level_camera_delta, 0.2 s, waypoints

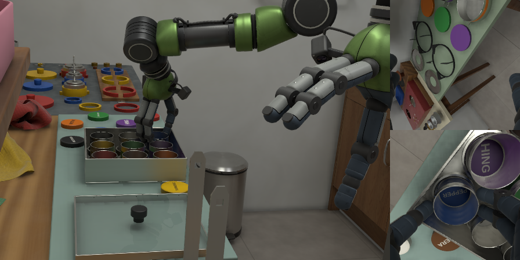R -59 394 1205, 0 100 0, -55 0 -83, 49, tips 0 -33 145, 12 33 146, -12 33 146. L 129 170 486, -54 72 -43, 57 69 44, 126, tips 0 75 145, 12 -74 147, -12 -74 147. Base. Camera 457, 2 30 95, 100 -7 0

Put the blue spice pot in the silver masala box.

R500484500500500500501t500499500i500501500m500499500 L500500500 B500500500
